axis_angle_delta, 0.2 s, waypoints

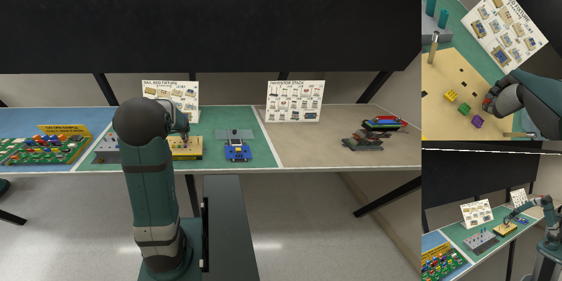R 73 -537 70, -4 0 -100, 5 -100 0, 8, tips 15 35 124, 21 59 125, 4 58 125. Base. Head -92 43. Camera -63 90 648, -2 -73 -68, -100 3 0

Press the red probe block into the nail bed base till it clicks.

position: 0.0 0.0 -0.7; rotation: 0.15 0.78 -0.61 0.1; gripper: 0.0; thumb: 0.2 1.9 -0.7; index: -0.1 -1.2 -0.4; middle: 0.1 -0.7 -0.3
base: 0.0 0.0 0.0
